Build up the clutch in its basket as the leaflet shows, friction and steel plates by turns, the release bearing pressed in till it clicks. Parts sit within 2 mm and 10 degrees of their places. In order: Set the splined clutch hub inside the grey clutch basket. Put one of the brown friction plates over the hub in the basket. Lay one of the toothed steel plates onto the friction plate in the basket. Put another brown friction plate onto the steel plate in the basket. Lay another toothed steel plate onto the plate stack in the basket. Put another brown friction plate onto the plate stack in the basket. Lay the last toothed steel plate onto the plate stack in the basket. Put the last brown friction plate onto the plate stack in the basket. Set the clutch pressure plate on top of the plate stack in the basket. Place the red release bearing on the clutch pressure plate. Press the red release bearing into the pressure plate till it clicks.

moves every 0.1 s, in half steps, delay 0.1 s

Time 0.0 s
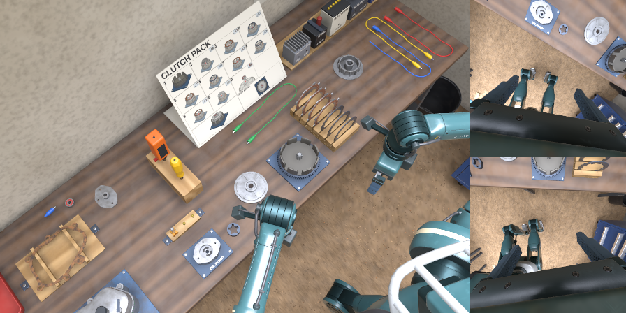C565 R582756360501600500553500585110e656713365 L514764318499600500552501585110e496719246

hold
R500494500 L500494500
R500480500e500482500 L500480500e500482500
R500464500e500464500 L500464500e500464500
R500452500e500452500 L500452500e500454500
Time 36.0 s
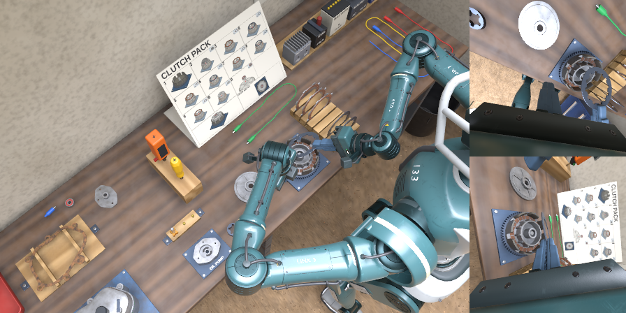C565 R550799401424555534455417534002e619753450 L525800374516598511547483587000e498736296

R501542496527494528500
R502536497522496521500
R503526500516498515500
R501514498510498507500
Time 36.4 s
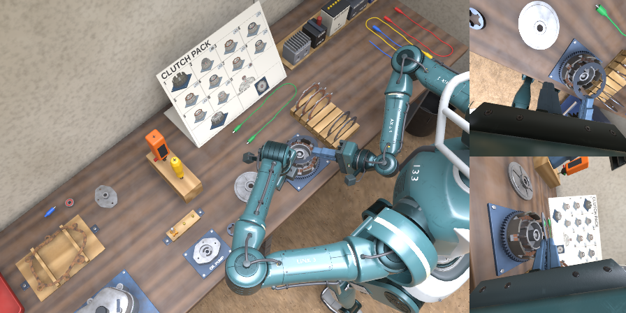C565 R550807399414533539471406516002e615762445 L525800374516598511547483587000e498736296

hold
R500500500500500500500
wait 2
R499502502
R497504500
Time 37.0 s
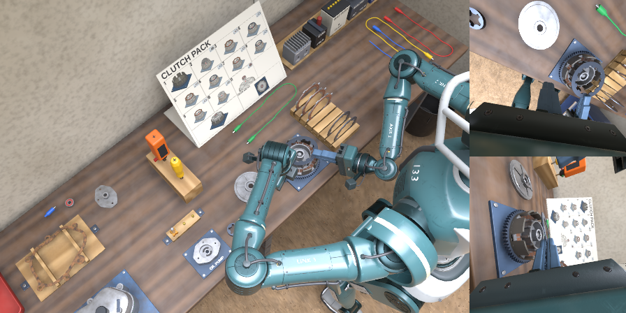C565 R550809399413529540474404512002e615763444 L525800374516598511547483587000e498736296

R497506500
R496510499
R497516500e495504494
R498518499
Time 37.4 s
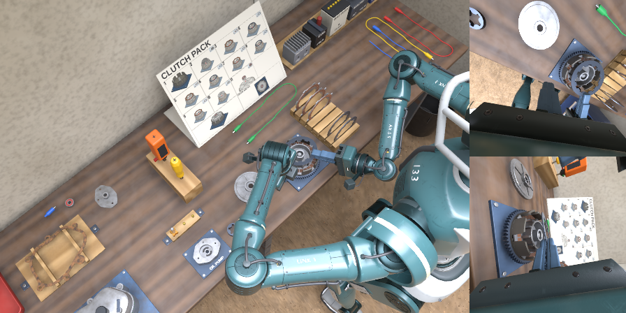C565 R550810399413529540474404512002e615764444 L525800374516598511547483587000e498736296

R500520500
R500520500
R500516500
R500510500e508516499
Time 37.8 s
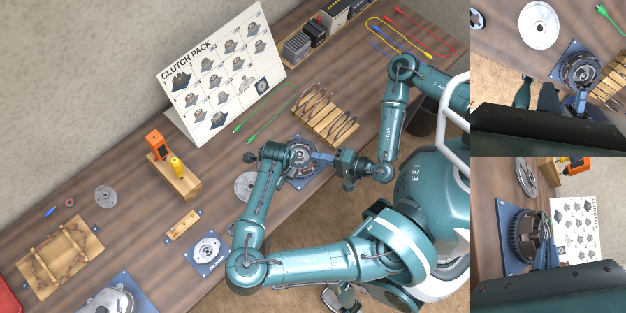C565 R550814399413529540474404512002e614766443 L525800374516598511547483587000e498736296

R500506500
hold
hold
R500500500500502500510
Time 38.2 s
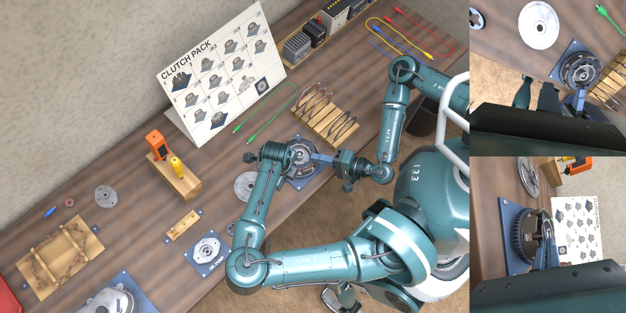C565 R550816399413529540474404512002e615768443 L525800374516598511547483587000e498736296

R500500500500502500507
hold
hold
R501500498
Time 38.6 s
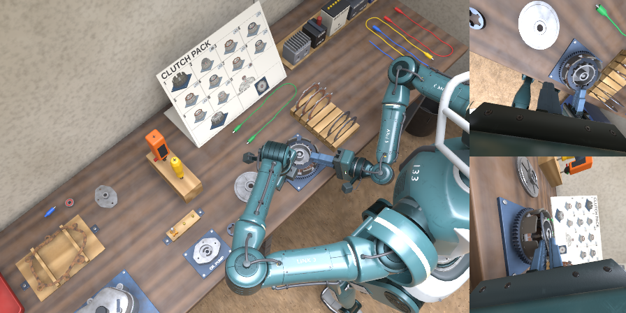C565 R550816399413529541474404512007e615768443 L525800374516598511547483587000e498736296

R511496496e515516504
R523490490498500499509e525524506
R529478492493502492500e522508511
R528466493488506483500e514490515
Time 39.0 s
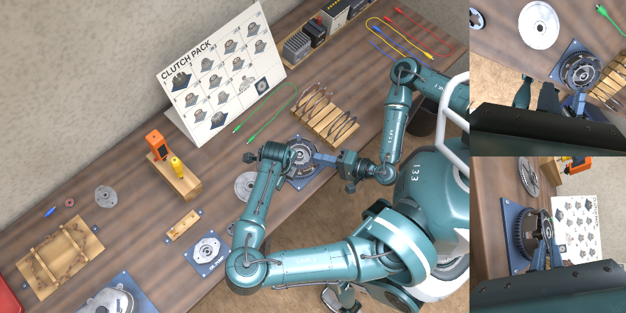C565 R552814398414530541473405513013e618771443 L525800374516598511547483587000e498736296

R524458498482508474500e510478517
R518452503479508472500e508468519
R514452511477510470500
R510458520478510469500
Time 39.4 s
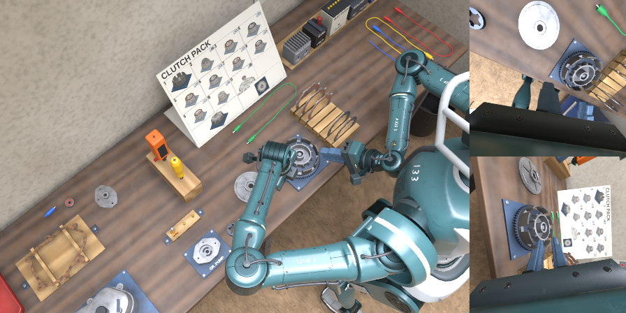C565 R557805398423550540457414527016e620767447 L525800374516598511547483587000e498736296

R505470536478510469500
R500480553477510470500
R498486563477510470500
R495486566476510469500
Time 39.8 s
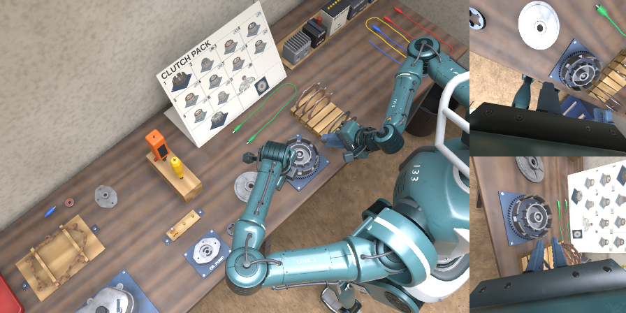C565 R558800407440572535443431544016e626760452 L525800374516598511547483587000e498736296

R495486566477510468500
R497486568478510469500
R498488566477510470500
R501492566477510470500
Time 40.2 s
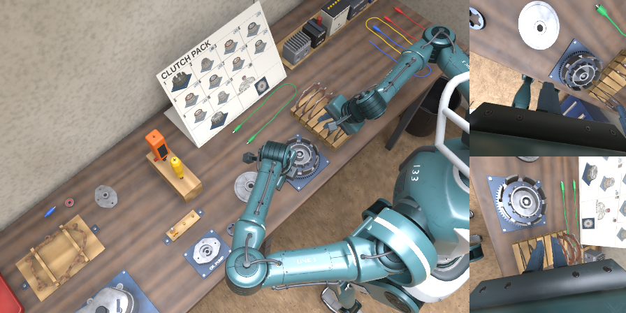C565 R557797421461588526433453558016e633754457 L525800374516598511547483587000e498736296

R505498566476510469500
R510502567476510469500
R512506567477510470500
R512508564479508472500
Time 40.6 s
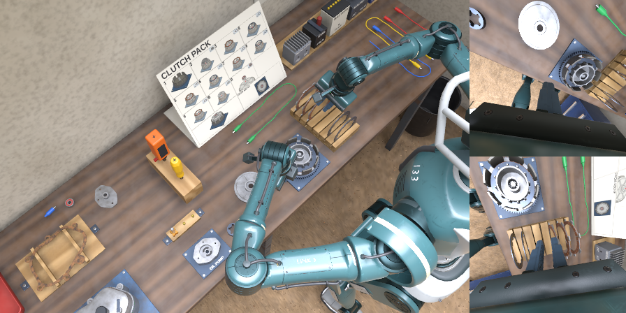C565 R558797435483598511430480569016e636751458 L525800374516598511547483587000e498736296

R510506553484508475500
R508504539489506482500
R504502521494502491500
hold
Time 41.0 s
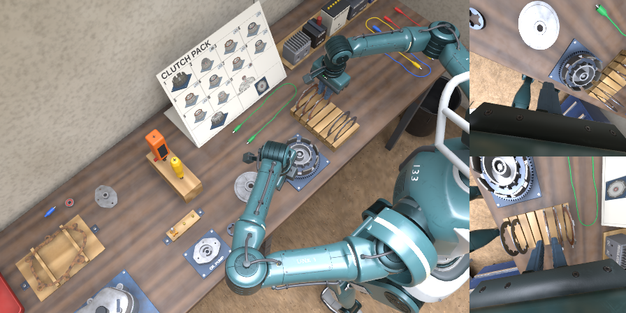C565 R561798445499600500432499574016e635750458 L525800374516598511547483587000e498736296

hold
hold
R500512500500502500500
R499524502
R499536502e498508499
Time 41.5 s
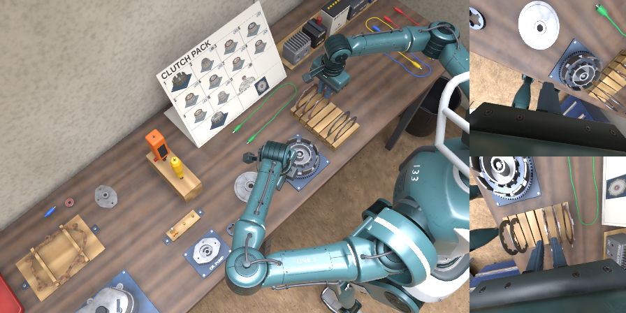C565 R561799445499600500432500574016e634751457 L525800374516598511547483587000e498736296

R499538502501500498500
R500530500
R500520500
R500510500
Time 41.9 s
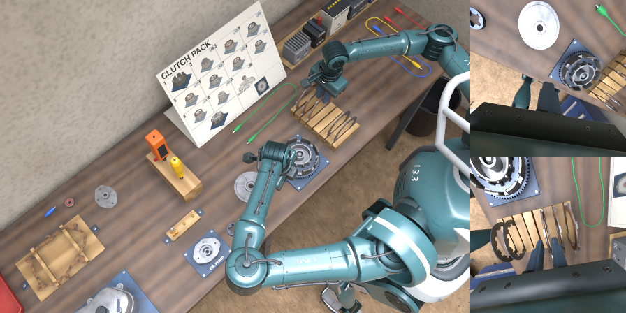C565 R561806445500600500433500574016e634753457 L525800374516598511547483587000e498736296

hold
hold
R500498500500500500484
hold
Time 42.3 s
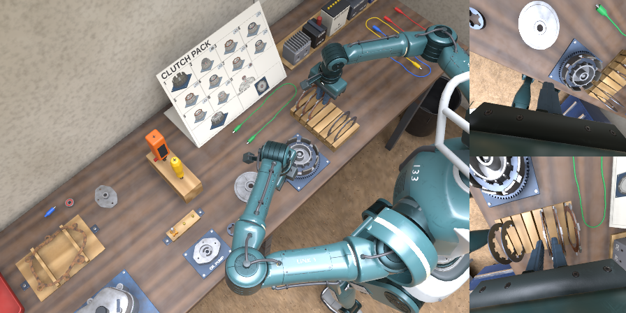C565 R561807445500600500433500574016e634753457 L525800374516598511547483587000e498736296

hold
R500500500
R500496500
R500480500
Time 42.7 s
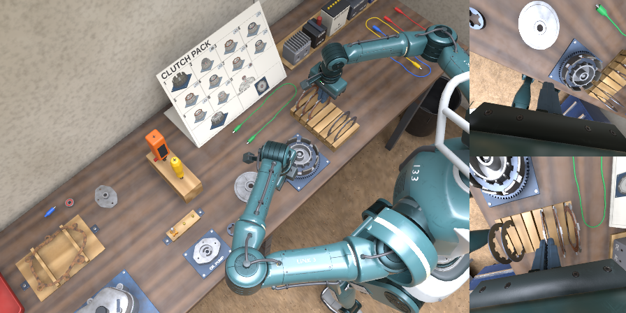C565 R561807445500600500433500574003e634753457 L525800374516598511547483587000e498736296

R500458500
R500448500
R501450498
R501468498
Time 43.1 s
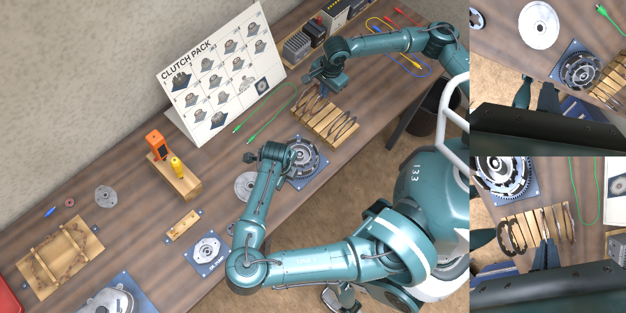C565 R561799445500600500433500574003e634750457 L525800374516598511547483587000e498736296

hold
hold
hold
R488488489
R474476475
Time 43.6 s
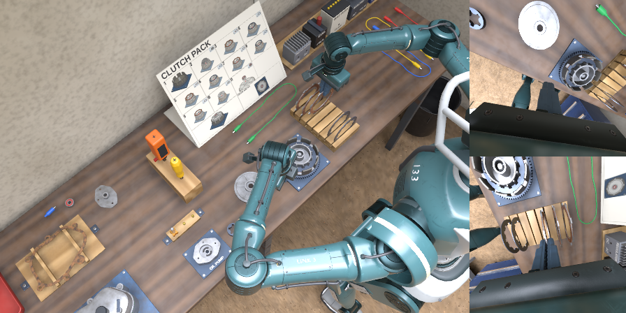C565 R561796445500600500433500574003e634749457 L525800374516598511547483587000e498736296

R454462458500498503500
R442458444504498505500
R438464433507496510500
R438480429511494516500e452484474
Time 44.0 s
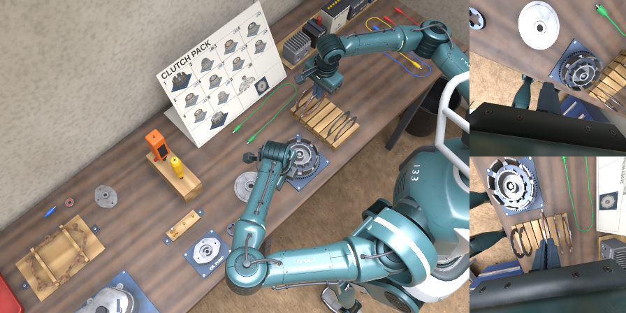C565 R552789437499600501432498573003e625746454 L525800374516598511547483587000e498736296

R454494435514494521500e470492483
R470502443516492525500e486496492
R492510451520492527500 Le500500500
R506514459521492528500
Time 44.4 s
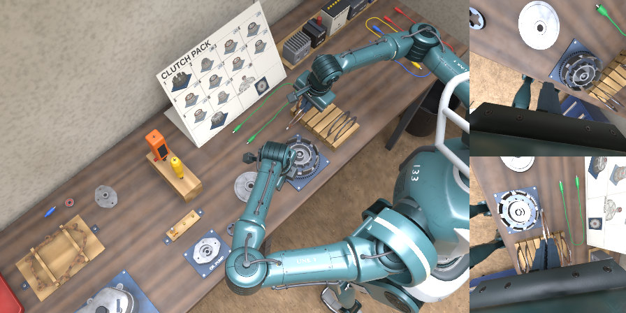C565 R542787424484598511430481569003e618743450 L525800374516598511547483587000e498736296

R513516462521492528500
R514520465520490527500
R512518464520490527500
R512520464520490527500
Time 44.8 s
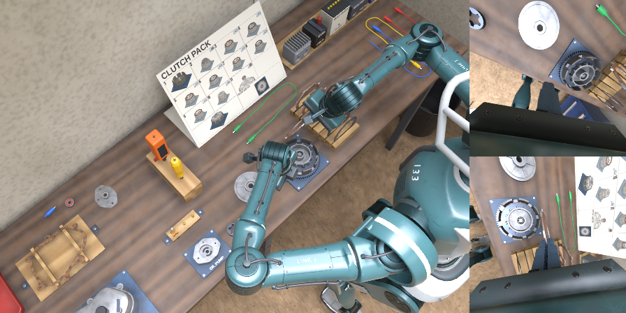C565 R544790416464590524432457560003e620745452 L525800374516598511547483587000e498736296

R514520465521492528500
R512520467521492528500
R510520467521492528500
R510522467520490527500
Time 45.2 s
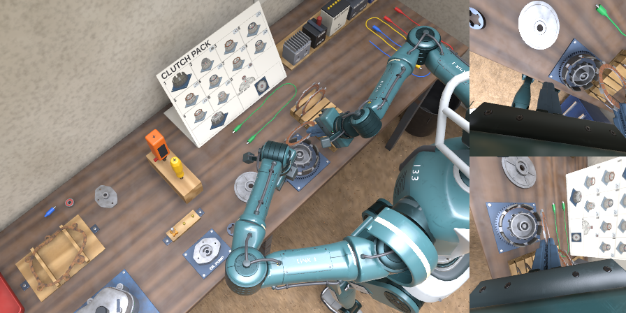C565 R546794408444576534440435547003e620749451 L525800374516598511547483587000e498736296

R510524467521490528500
R510524470521492528500
R508528476521492528500
R505534484521492528500
